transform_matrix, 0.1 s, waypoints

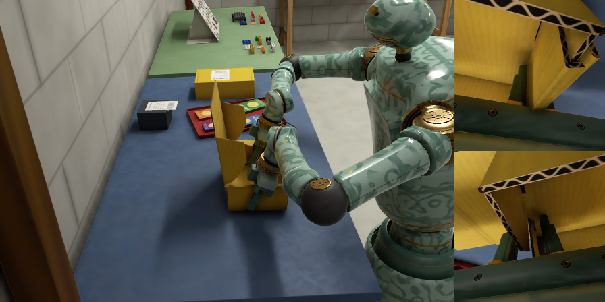R 521 -124 27, 40 0 -92, 0 100 0, 30. L 528 117 22, 40 0 -92, -1 100 0, 9. Base. Camera 523 1128 768, 5 -87 -50, -100 -4 -5
right matrix: -0.917 -0.002 0.399 0.521 -0.002 1.000 0.001 -0.124 -0.399 0.001 -0.917 0.027; gripper: 0.030
left matrix: -0.917 -0.010 0.399 0.528 -0.009 1.000 0.004 0.117 -0.399 0.000 -0.917 0.022; gripper: 0.009
base: 0.000 0.000 0.000

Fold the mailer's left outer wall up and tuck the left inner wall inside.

right matrix: -0.915 0.002 0.404 0.520 0.003 1.000 0.000 -0.124 -0.404 0.001 -0.915 0.027
left matrix: -0.917 -0.010 0.399 0.528 -0.009 1.000 0.003 0.117 -0.399 -0.001 -0.917 0.022; gripper: 0.019
